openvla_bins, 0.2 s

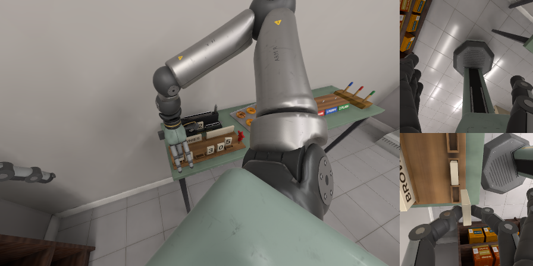R -90 83 566, 4 77 64, 42 57 -71, 6, tips 0 -13 144, 23 88 141, 0 11 146, -23 87 141. L -335 119 202, 0 69 72, 67 -54 52, 126, tips 0 76 145, 23 -74 147, 0 -74 147, -23 -74 147. Base. Head -48 46. Camera 579, 0 -69 -72

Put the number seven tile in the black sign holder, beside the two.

135 108 127 128 128 128 0 128 128 128 128 126 129 128 128 128 128 126 129 128 128 128 128 128 128 255 128 128 128 128 128 128 128 128 128 128 128 128 128 128 128 128 128
